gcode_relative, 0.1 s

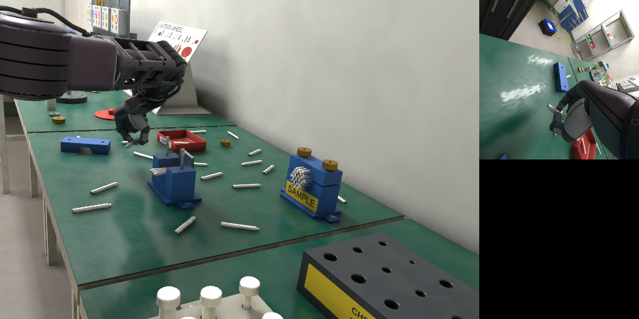R 475 -191 49, 24 9 -97, -36 93 0, 0, tips 15 30 90, 16 44 92, 6 37 55, -8 34 50, -18 33 45. Base. Camera 159 -946 312, 58 75 -32, 81 -58 11

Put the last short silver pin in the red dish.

G91 G1 X20.6 Y12.8 Z-0.9 A-0.1 B0.2 C-7.0 S0.0
M100 (thumb) -0.2 1.3 -1.4
M100 (index) -0.1 -1.0 -1.5
M100 (middle) 0.0 1.0 -0.6
M100 (ring) 0.1 0.9 -1.2
